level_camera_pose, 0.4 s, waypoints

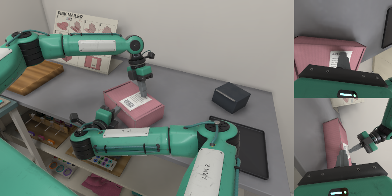R -95 495 558, 33 17 93, 15 -98 13, 0. L 7 486 657, 22 94 -25, 61 -34 -72, 0. Base. Camera 1423, 3 61 79, 100 -4 0
R476624389533517593515402513000 L502621414522594475561466428000 B500500500

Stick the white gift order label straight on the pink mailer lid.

R478626389533517593514402513000 L498622411522594475561466428000
